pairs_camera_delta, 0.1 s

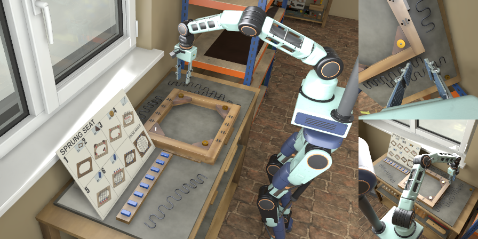R 21 -215 1851, -6 73 68, -83 -41 37, 42. Base. Camera 1070, 5 -80 -60

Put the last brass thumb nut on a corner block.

position x=+6 y=-29 z=+37 rotation rx=+5.0 ry=-16.7 rz=-14.0 | base forward=+0 left=+0 turn_left=+0.0
